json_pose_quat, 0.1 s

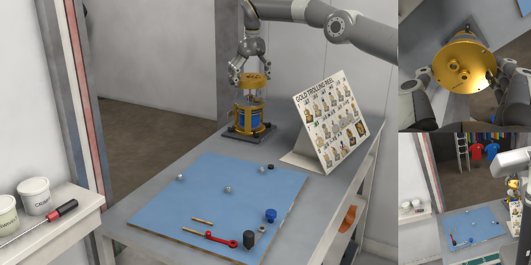R 808 -266 1053, 7 -7 -100, 65 76 -1, 133, tips 0 -79 176, 30 71 178, 0 77 179, -30 71 178. Base. Camera 105 1147 1522, 52 -75 -41, -83 -55 -4
{"arm": {"position": [0.808, -0.266, 1.053], "rotation": [0.043, 0.344, 0.938, -0.020], "gripper": 0.133, "thumb": [0.000, -0.079, 0.176], "index": [0.030, 0.071, 0.178], "middle": [0.000, 0.077, 0.179], "ring": [-0.030, 0.071, 0.178]}, "base": [0.000, 0.000, 0.000]}

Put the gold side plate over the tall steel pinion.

{"arm": {"position": [0.808, -0.266, 1.049], "gripper": 0.119, "thumb": [0.000, -0.052, 0.179], "index": [0.030, 0.055, 0.180], "middle": [0.000, 0.064, 0.181], "ring": [-0.030, 0.056, 0.180]}}
